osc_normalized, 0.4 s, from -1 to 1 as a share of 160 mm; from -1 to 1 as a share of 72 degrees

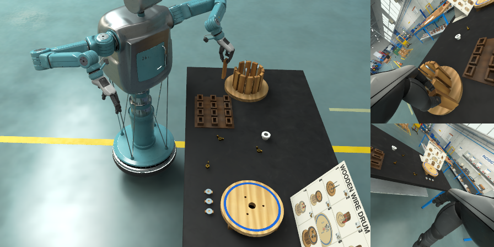R 358 -419 1103, 0 0 -100, 100 0 0, 96, tips 15 -12 123, 21 106 124, 4 106 125. L 402 330 1023, 0 0 -100, -93 -36 0, 4, tips 15 -33 124, 16 -57 125, 6 -45 63. Base. Camera 1451 -1032 2157, -51 51 -69, 69 72 2

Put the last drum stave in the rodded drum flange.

[0.000, 0.000, 0.000, 0.000, 0.000, 0.000, -1.00, 0.000, 0.000, 0.000, 0.000, 0.000, 0.000, 0.000, 0.000, 0.000, 0.212, 0.293, -0.059, -0.002, 0.000, -0.103, 1.00, 0.000, 0.000, 0.000, 0.000, 0.000, 0.000, 0.000, 0.000, 0.000, 0.000, 0.000, 0.000]
